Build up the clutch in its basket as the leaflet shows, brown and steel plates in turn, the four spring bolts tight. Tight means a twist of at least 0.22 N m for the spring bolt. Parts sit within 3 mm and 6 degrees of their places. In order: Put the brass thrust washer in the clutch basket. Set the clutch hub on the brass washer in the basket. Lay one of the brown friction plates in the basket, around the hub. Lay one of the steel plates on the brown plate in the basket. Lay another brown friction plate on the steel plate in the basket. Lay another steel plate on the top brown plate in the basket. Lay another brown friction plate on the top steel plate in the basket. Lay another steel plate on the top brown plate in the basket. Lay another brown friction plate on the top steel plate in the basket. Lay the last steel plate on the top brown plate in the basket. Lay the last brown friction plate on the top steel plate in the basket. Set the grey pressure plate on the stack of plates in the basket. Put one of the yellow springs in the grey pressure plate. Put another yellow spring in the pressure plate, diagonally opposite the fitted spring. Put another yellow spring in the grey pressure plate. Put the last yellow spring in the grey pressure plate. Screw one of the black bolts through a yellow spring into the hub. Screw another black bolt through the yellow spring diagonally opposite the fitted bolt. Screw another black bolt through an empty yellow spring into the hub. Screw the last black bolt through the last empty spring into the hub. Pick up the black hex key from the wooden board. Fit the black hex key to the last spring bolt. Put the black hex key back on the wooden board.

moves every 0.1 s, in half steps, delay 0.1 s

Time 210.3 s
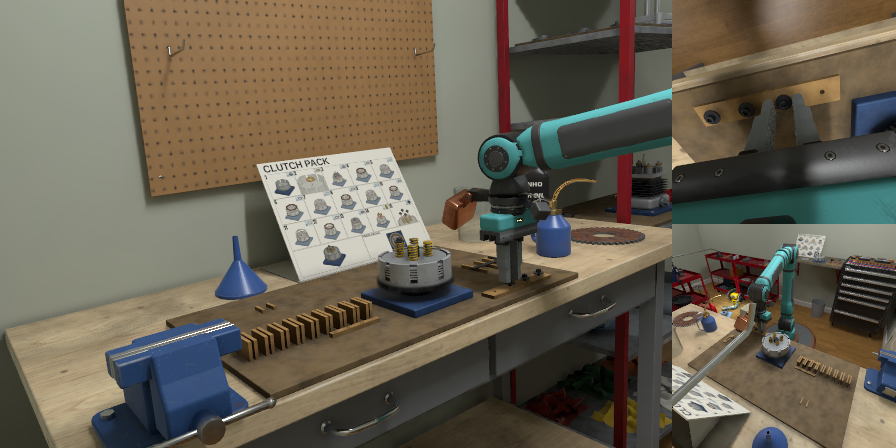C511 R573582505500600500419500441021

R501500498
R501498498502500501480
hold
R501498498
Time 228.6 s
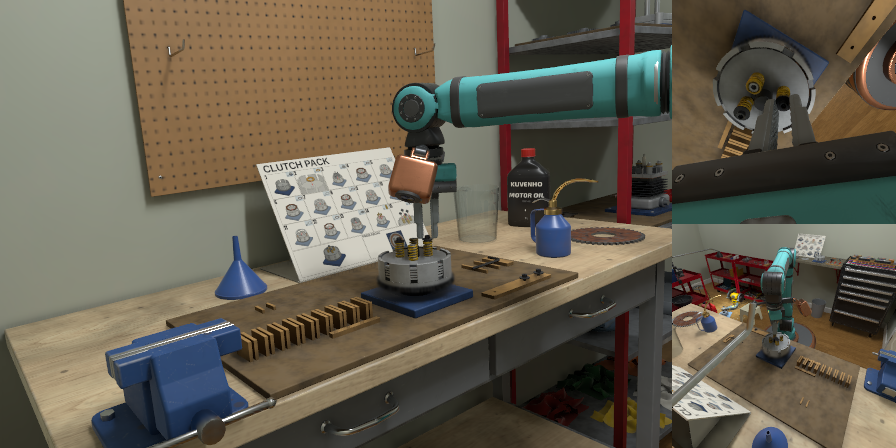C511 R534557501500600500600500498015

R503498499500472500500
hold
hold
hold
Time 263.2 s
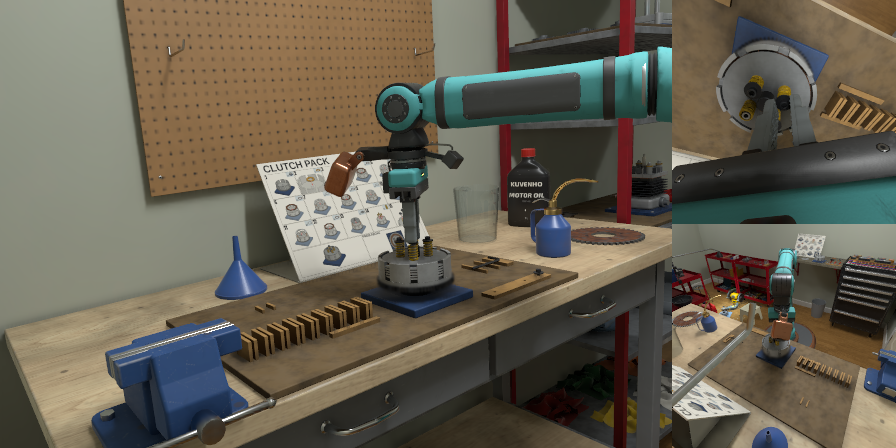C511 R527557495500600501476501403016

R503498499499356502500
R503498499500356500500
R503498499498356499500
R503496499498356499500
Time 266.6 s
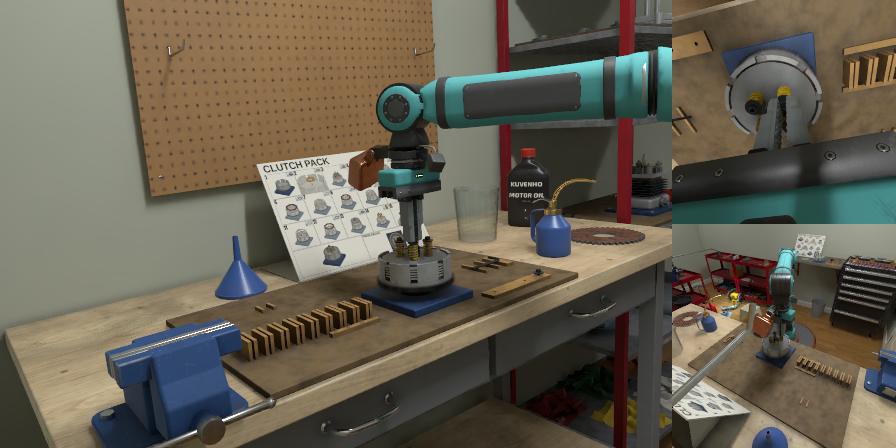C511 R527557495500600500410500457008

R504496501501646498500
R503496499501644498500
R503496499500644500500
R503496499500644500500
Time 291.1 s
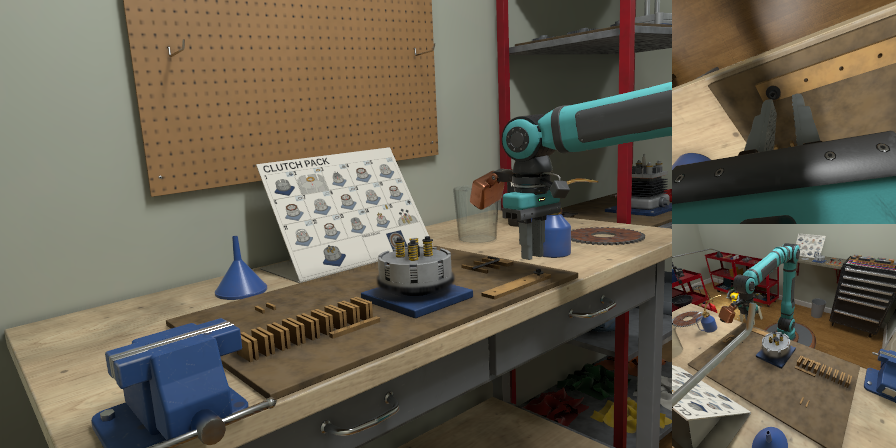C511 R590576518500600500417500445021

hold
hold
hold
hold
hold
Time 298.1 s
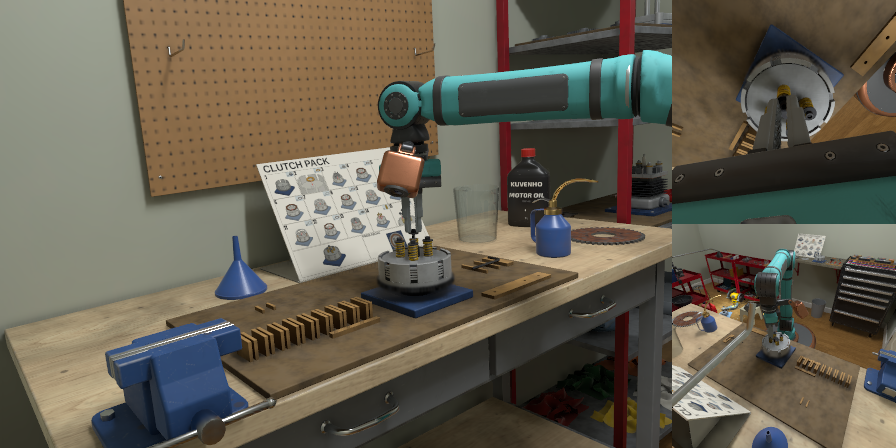C511 R529556508500600500599500483009

hold
hold
R503498499
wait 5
R503498499500544500500
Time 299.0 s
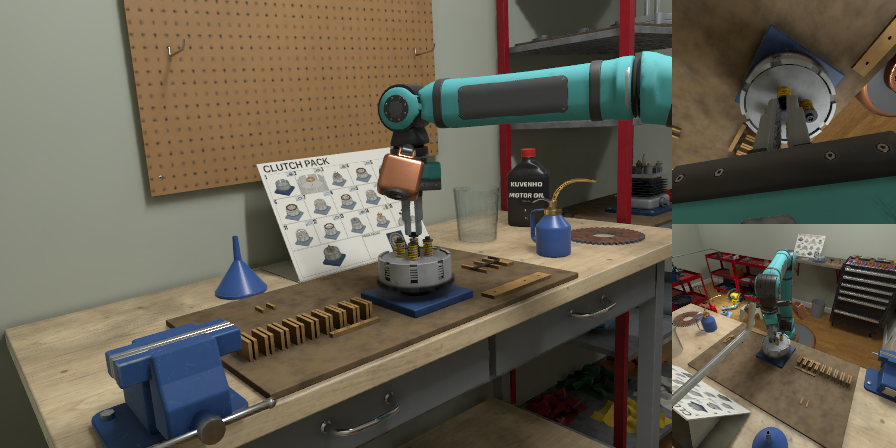C511 R529557508500600500599500483009

R503498499500590500500
R503498499500624500500
R503498499500636500500
R503498499502638501500
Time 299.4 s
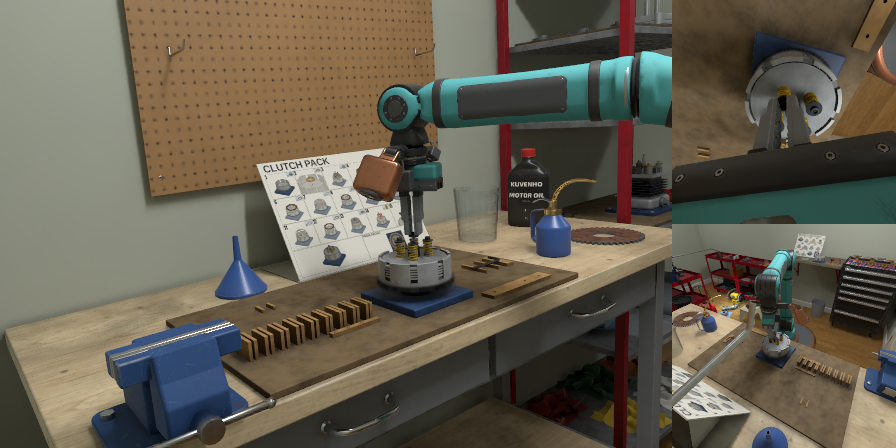C511 R529557508501600500579499439009

R503498499502640501500
R503498499502640501500
R503498499502640501500
R503498499500640500500
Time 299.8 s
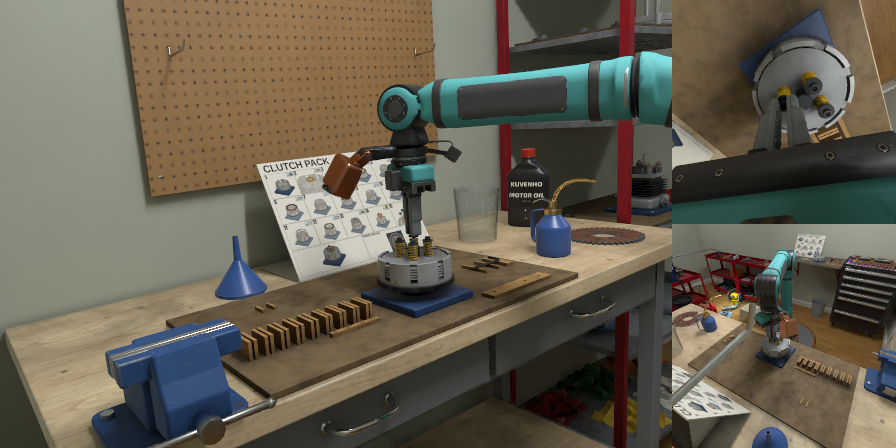C511 R529557508500600500511500401009

R503498499500640500500
R502498501501640498500
R503498499503640499500
R503498499503640499500
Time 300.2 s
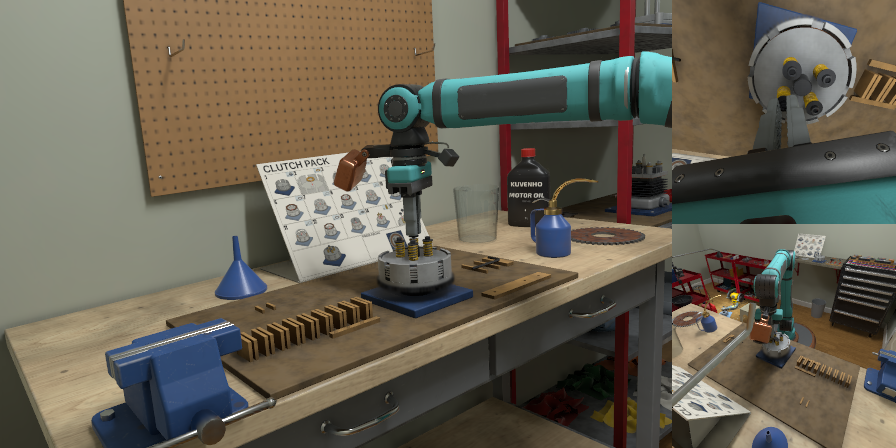C511 R529557508500600499444499417009

R503498499503640499500
R502498501501640498500
R502498501501640498500
R502498501501640498500
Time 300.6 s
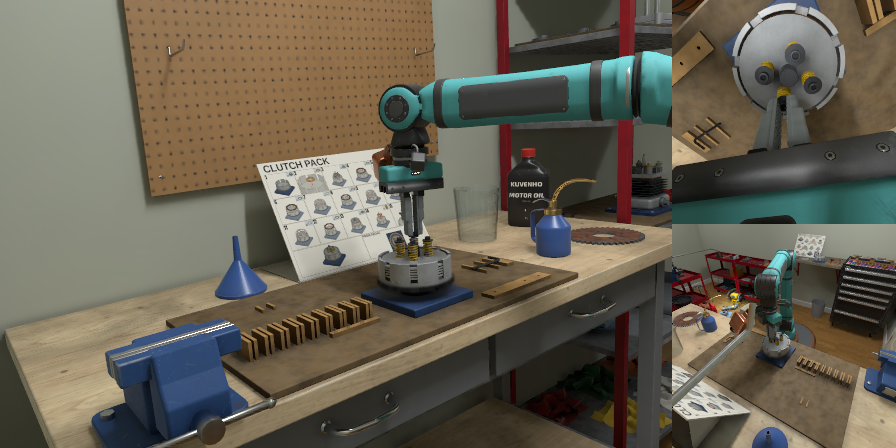C511 R529557508500600500400500493009

R503498499501640498500
R503498499500642500500
R504498501500642500500
R504498501500640500500
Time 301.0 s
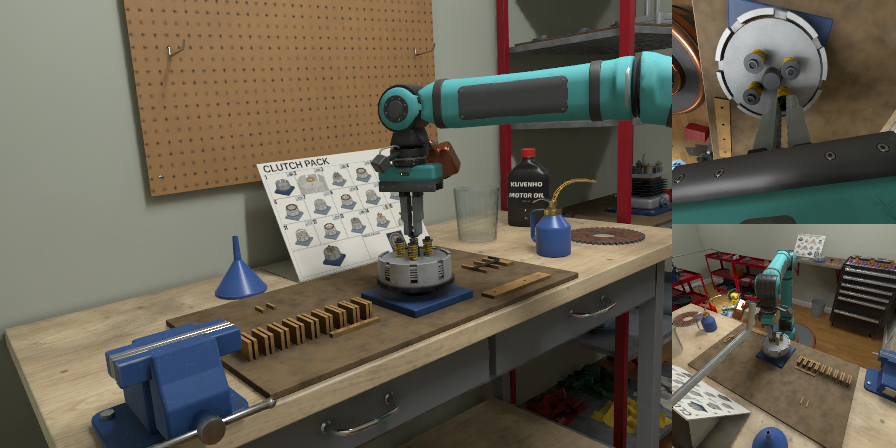C511 R529557508500600500426500567009

R504498501500640500500
R503498499500640500500
R503498499500638500500
R503498499500604500500
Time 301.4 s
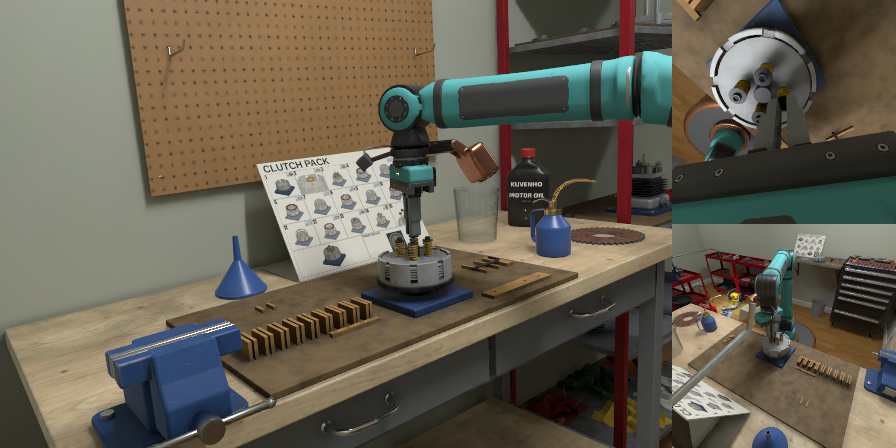C511 R529557508500600501488499599009

R503498499500560500500
hold
R504498501500508500500
hold
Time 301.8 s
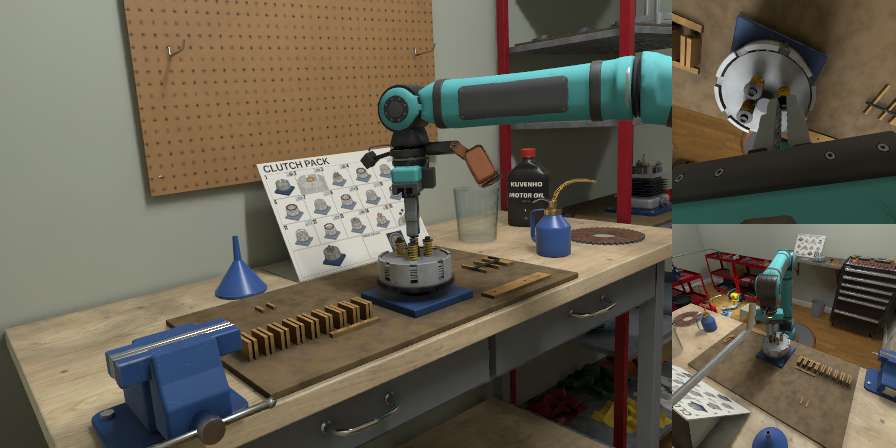C511 R529557508500600501533499594009

hold
R503498499500500500500
R503498499499502502510
R503498499499502502507
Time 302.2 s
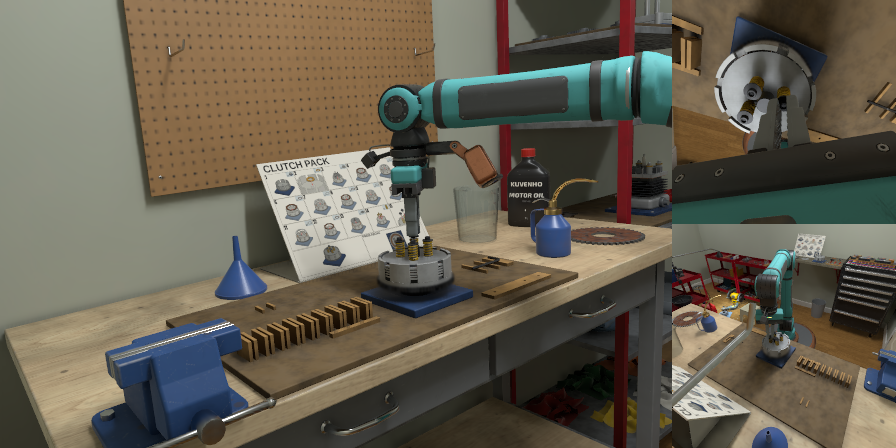C511 R529557508500600501534499594009

hold
R503496499500500500500
R503496499500482500500
R503496499500440500500
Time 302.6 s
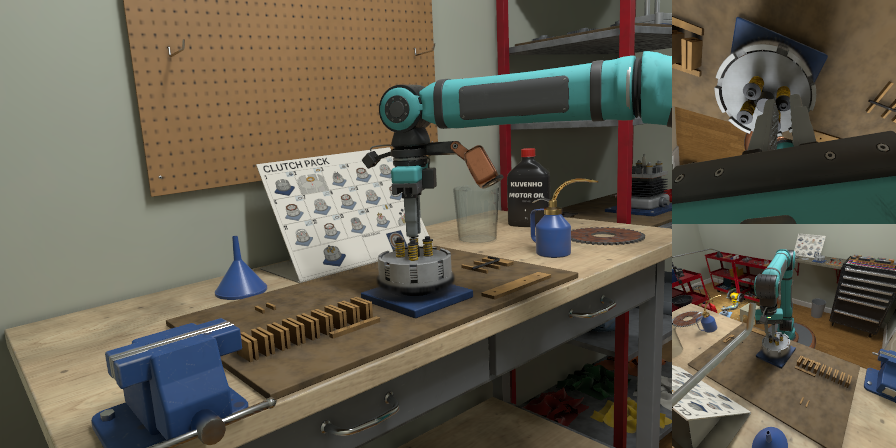C511 R529557508499600500534500594016

R503496499500398500500
R503496499500370500500
R503496499500360500500
R503496499500356500500
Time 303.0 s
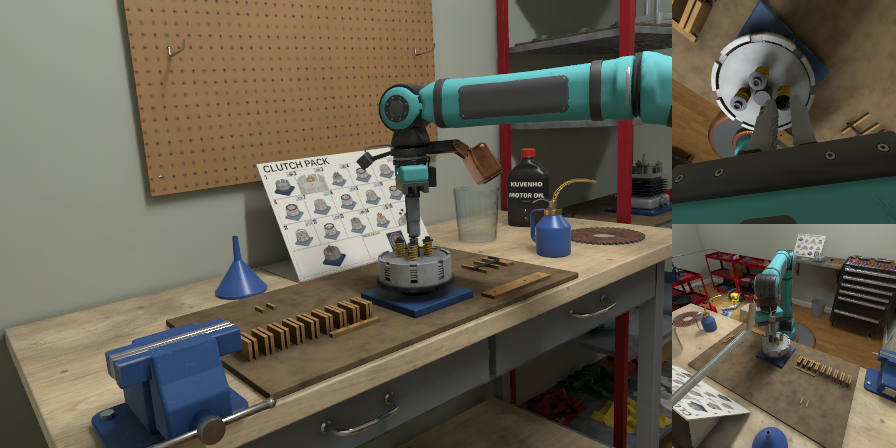C511 R529557508499600500489500599016

R503496499502354501500
R503498499502354501500
R503498499502356501500
R503498499500356500500
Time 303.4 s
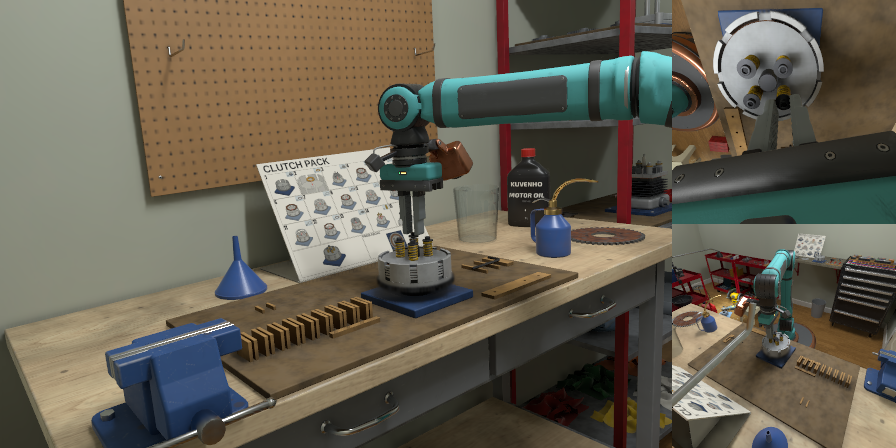C511 R529557508500600499419500559016

R503498499500356500500
R503498499500356500500
R503496499499356502500
R503496499499356502500
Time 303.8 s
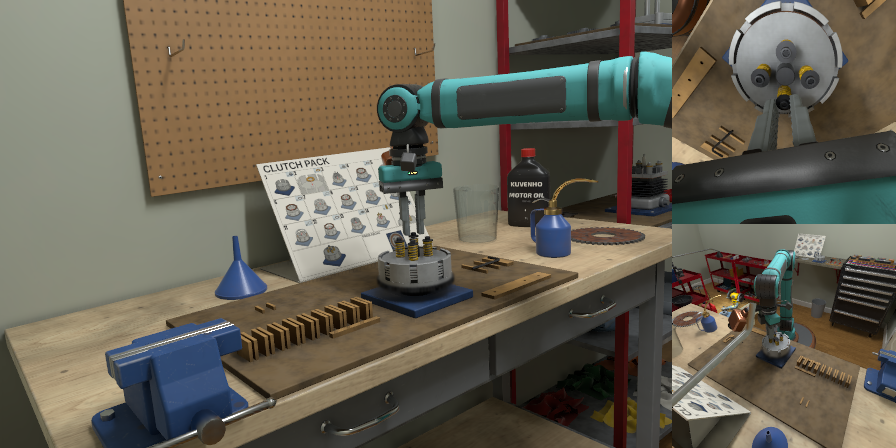C511 R529557508501600500405501470016

R503496499499356502500
R503498499499356502500
R503498499499354502500
R503498499499354502500
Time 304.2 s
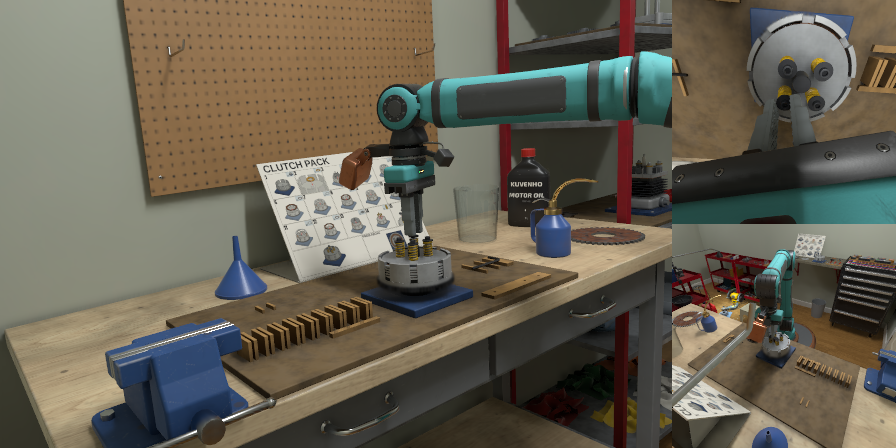C511 R529557508501600500448500414016

R503498499499356502500
R503498499499356502500
R503498499500356500500
R503496499500356500500
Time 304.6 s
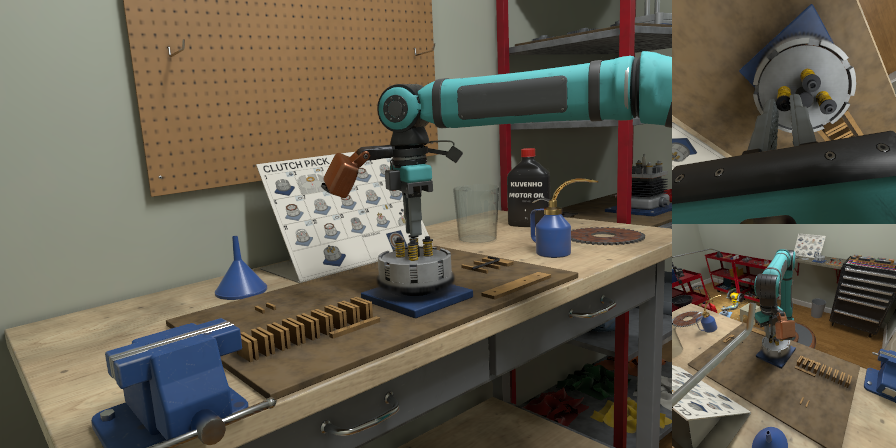C511 R529557508500600500538500408016

R503496499500356500500
R502496501500356500500
R502498501498356499500
R500498500498366499500
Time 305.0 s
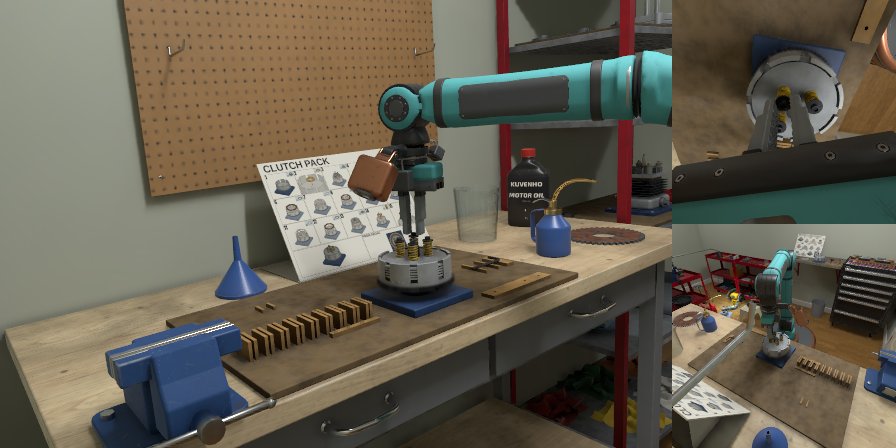C511 R529557508500600501590500457016

R501498498498406499500
R503498499500450500500
R503498499500482500500
hold
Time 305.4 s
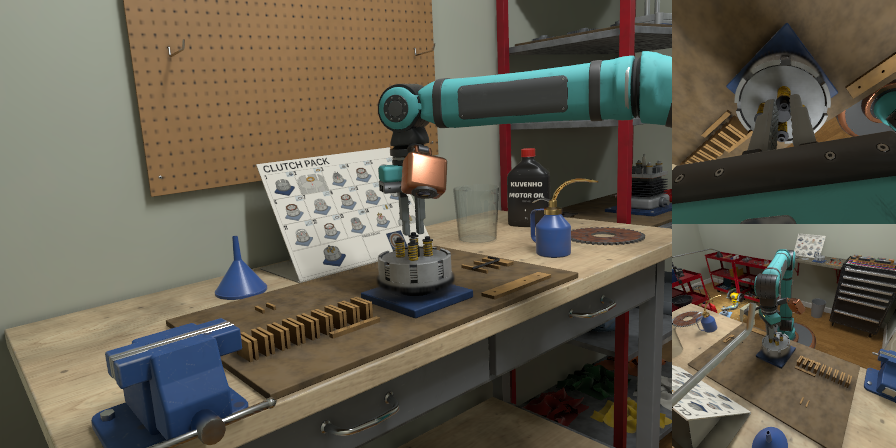C511 R529557508500600500599500515016

hold
R503496499500500500485
hold
hold
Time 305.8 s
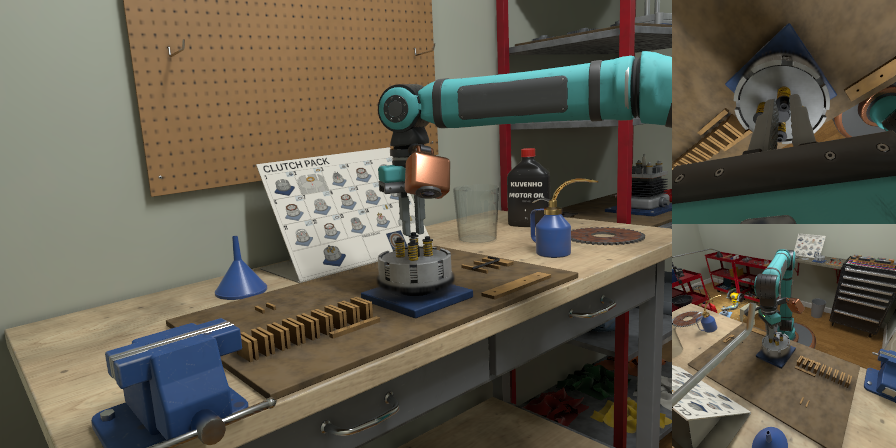C511 R529557508500600500598500518008

hold
hold
R503496499500530500500
R503496499500574500500
R503496499500614500500
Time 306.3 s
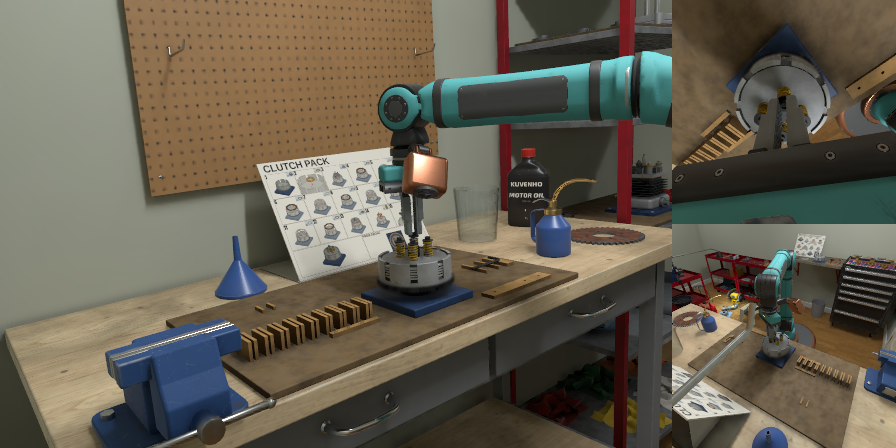C511 R529557508500600500600500509008

R503496499500634500500
R503496499500642500500
R503496499502644501500
R503496499502644501500
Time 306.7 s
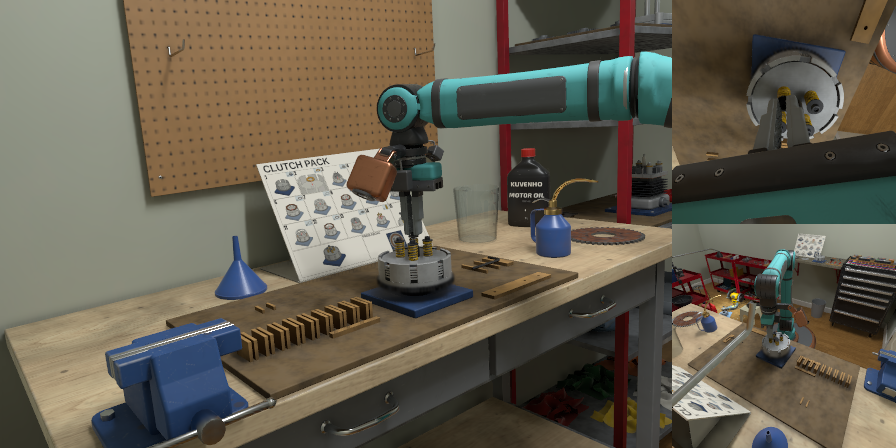C511 R529557508501600500572499431008

R503496499502644501500
R503496499502644501500
R503496499502646501500
R503496499502646501500
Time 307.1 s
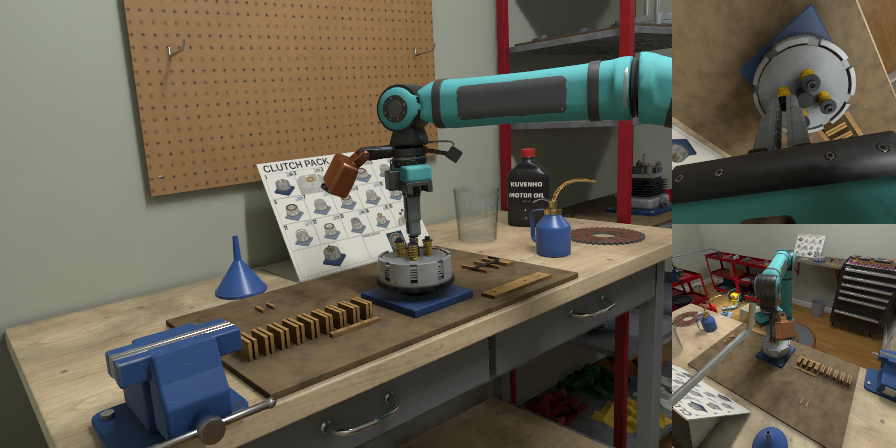C511 R529557508501600500498500400008

R503496499502646501500
R503496499500644500500
R502496501501644498500
R502496501501644498500
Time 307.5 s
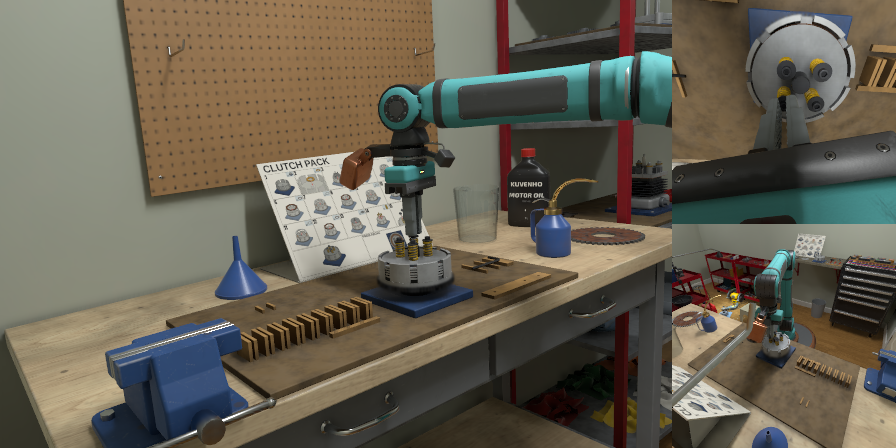C511 R529557508500600499432499427008

R502496501501646498500
R503496499501646498500
R503496499501646498500
R504496501501644498500
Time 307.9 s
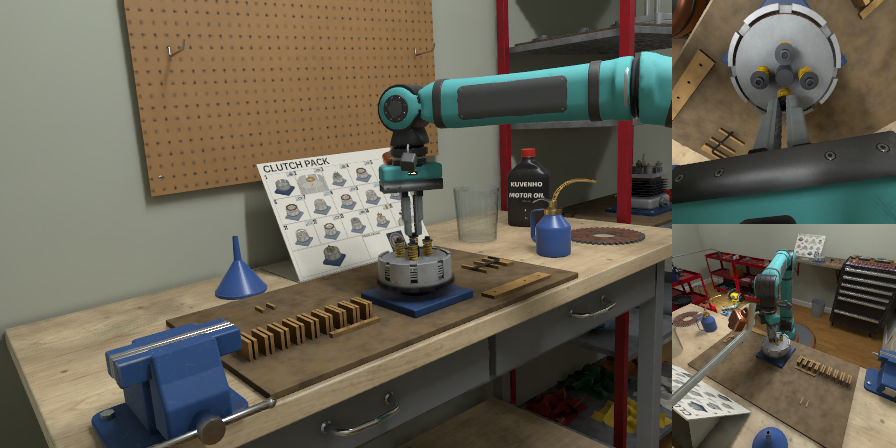C511 R529557508500600499401500512008

R504496501501644498500
R504496501501644498500
R504496501501646498500
R504496501500646500500
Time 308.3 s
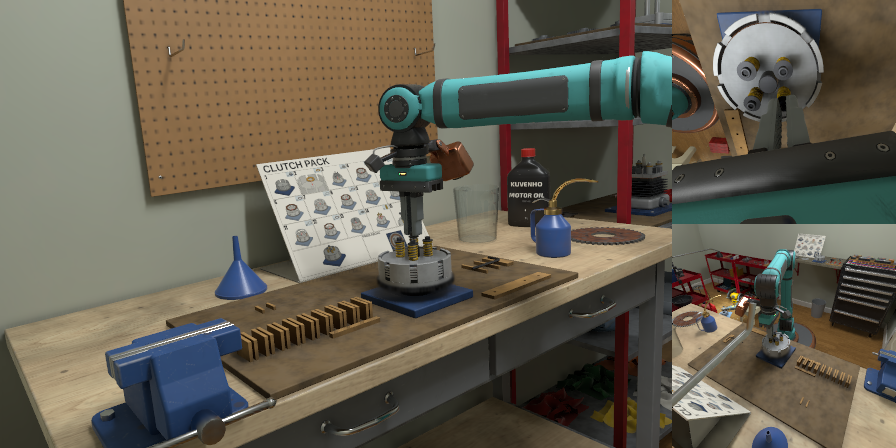C511 R529557508499600500434500575008

R504496501500646500500
R504496501498644499500
R504496501498624499500
R504496501498580499500
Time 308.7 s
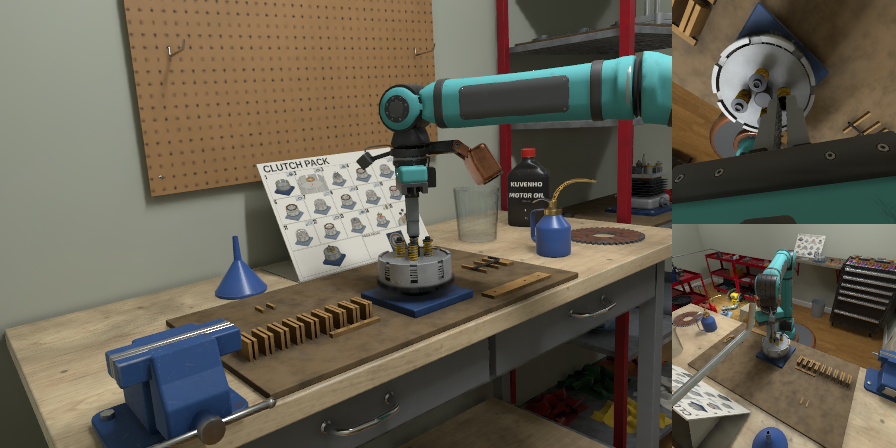C511 R529557508499600500519500598008

hold
hold
hold
hold
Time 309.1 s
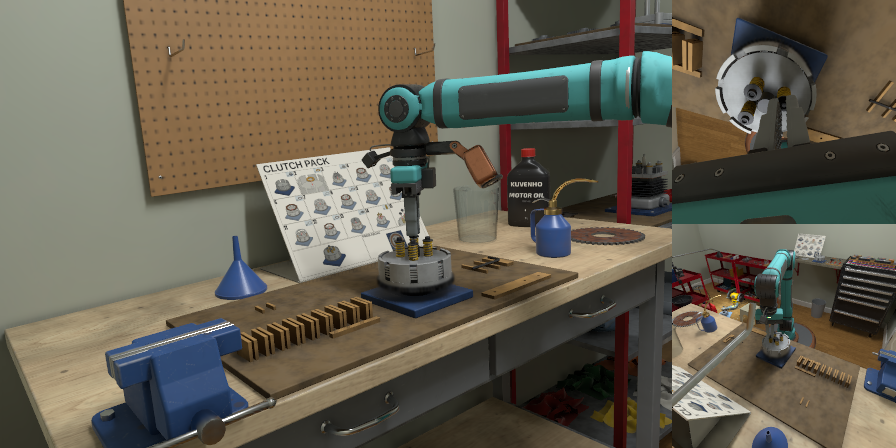C511 R529557508499600500536500593008

R504496501500500500510
R504496501500500500507
hold
hold
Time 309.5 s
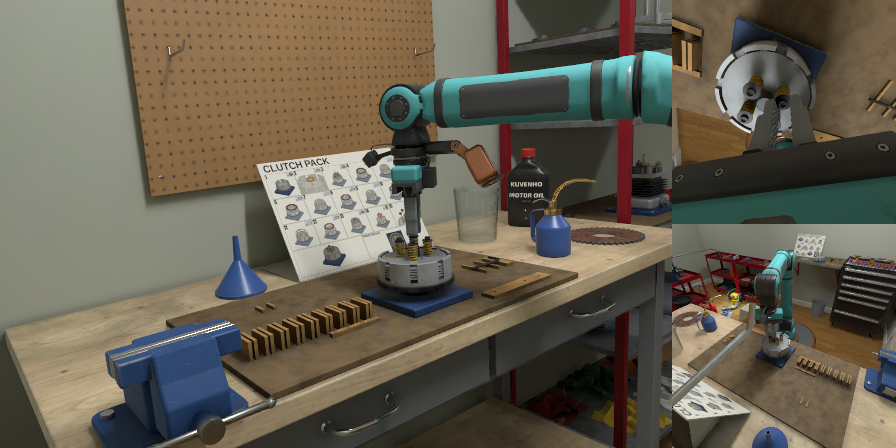C511 R529557508499600500536500593015

R501498498500494500500
R501498498500458500500
R501496498500414500500
R503498499500378500500
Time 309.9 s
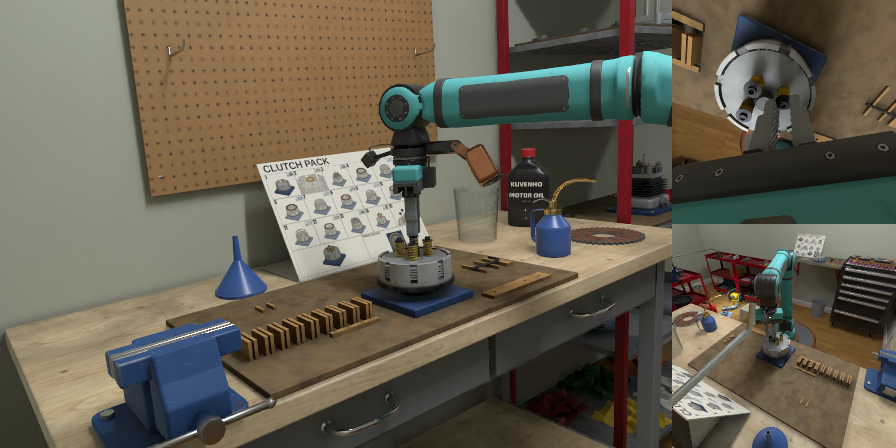C511 R529557508499600500524500597015

R503498499500362500500
R503498499500356500500
R503496499500356500500
R503496499502356501500
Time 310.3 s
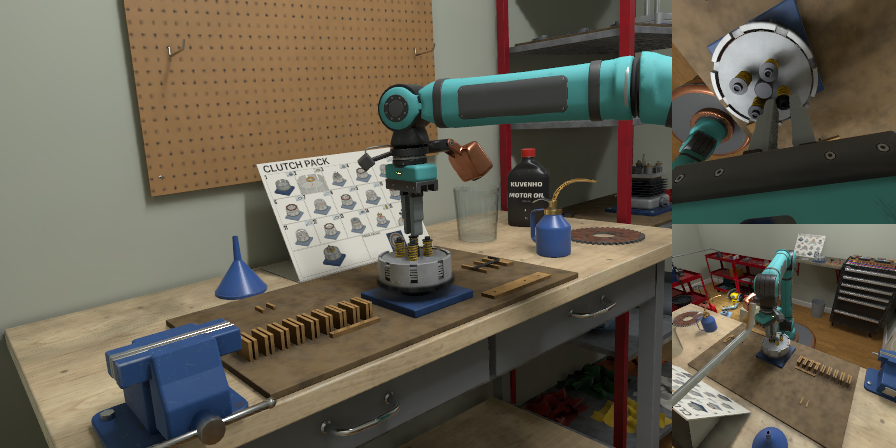C511 R529557508500600499449501586015

R503498499502356501500
R503498499502356501500
R503498499500356500500
R503498499500356500500
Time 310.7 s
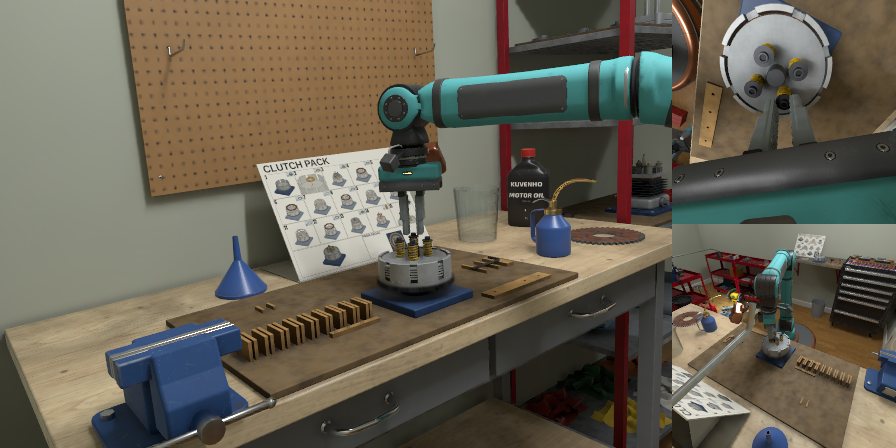C511 R529557508501600500401501511015

R503496499499356502500
R503496499499354502500
R503496499499354502500
R503498499499356502500
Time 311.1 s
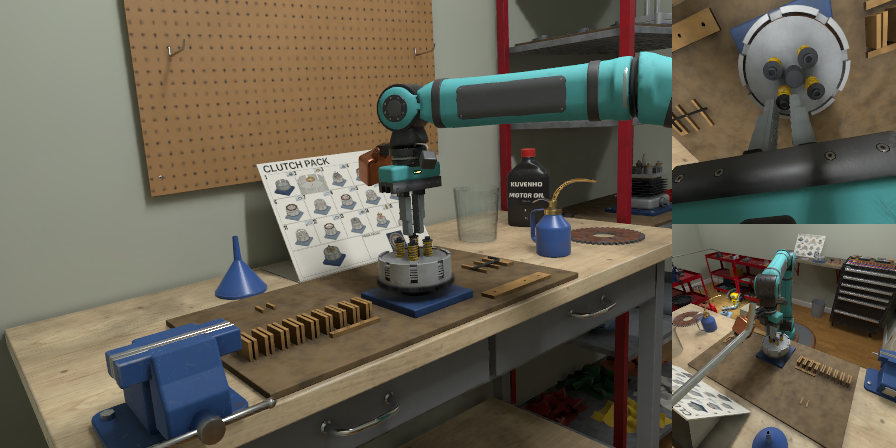C511 R529557508501600500425500434015

R503498499499356502500
R503498499499356502500
R503498499499356502500
R503498499499356502500
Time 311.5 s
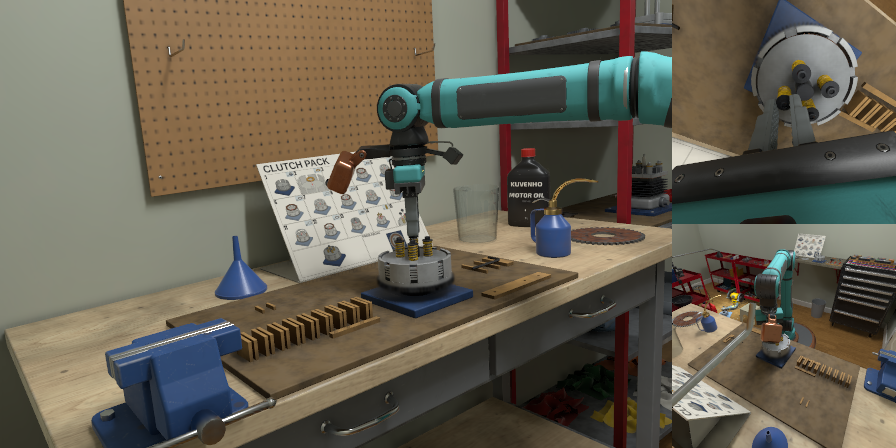C511 R529557508501600500488500401015

R503498499500356500500
R503496499500356500500
R503496499500356500500
R503496499500354500500
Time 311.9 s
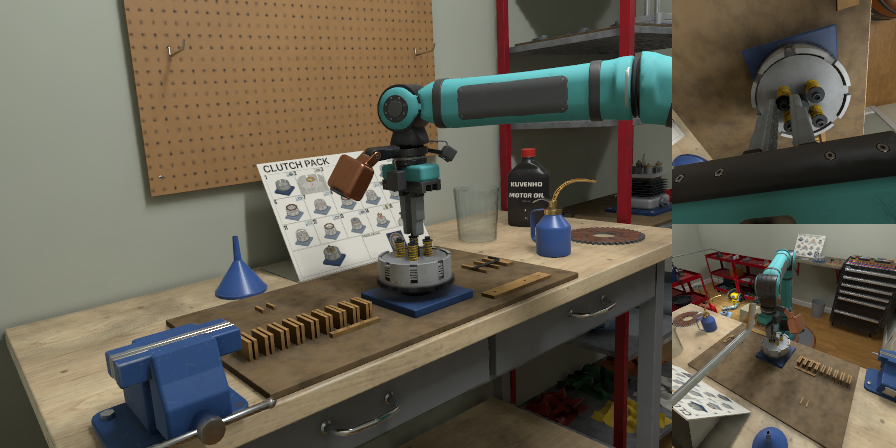C511 R529557508500600501565500424015

R503498499498354499500
R503498499498356499500
R502498501498388499500
R502498501500434500500
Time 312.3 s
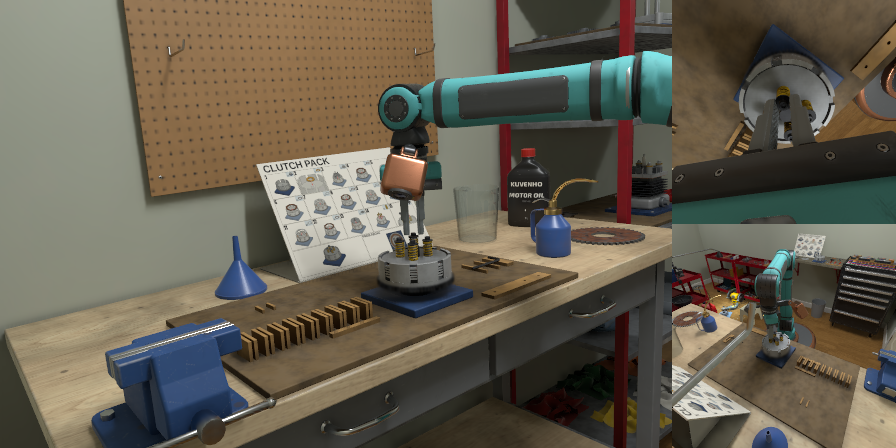C511 R529557508500600500600500504015

hold
hold
hold
hold
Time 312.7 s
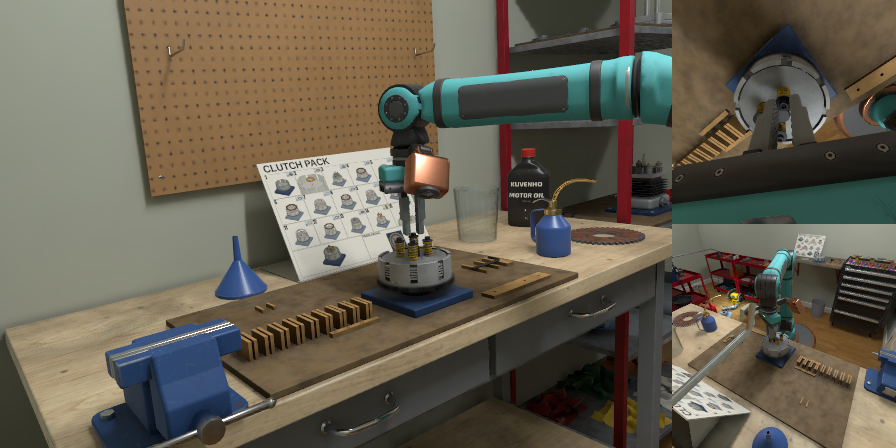C511 R529557508500600501599500516015

R503496499500500500485
hold
hold
hold
R503496499500514500500
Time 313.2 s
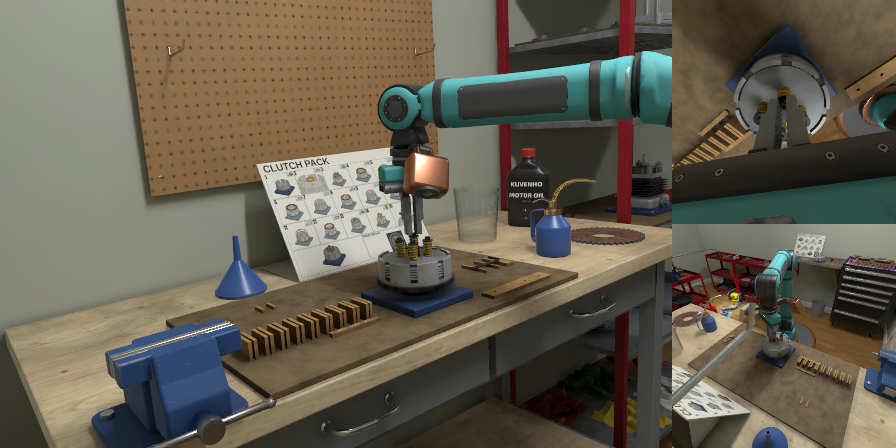C511 R529557508500600501599500516008

R503498499500556500500
R503498499500598500500
R503498499499628502500
R503498499499640502500
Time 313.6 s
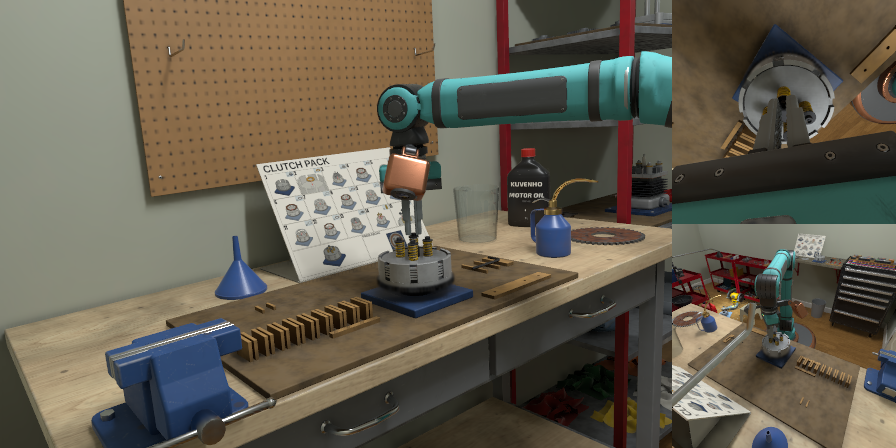C511 R529557508501600500596499472008

R503498499502644501500
R503498499502644501500
R503498499502644501500
R503498499502644501500
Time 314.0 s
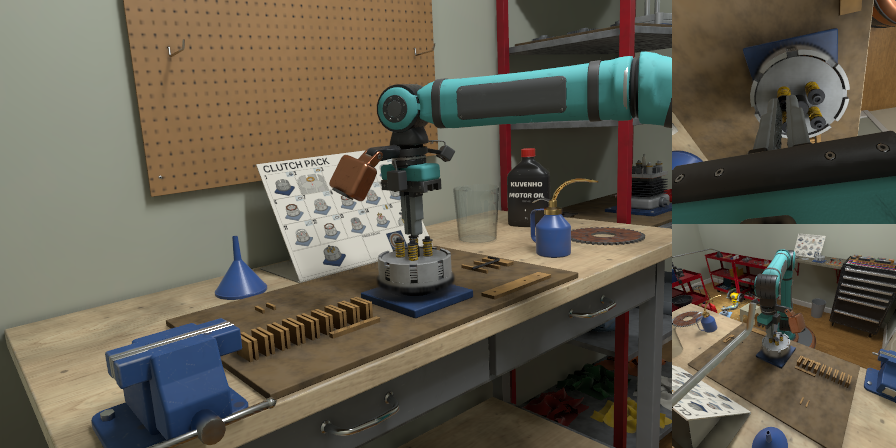C511 R529557508501600500545499410008

R503498499502644501500
R503498499502644501500
R503498499502644501500
R503498499501644498500
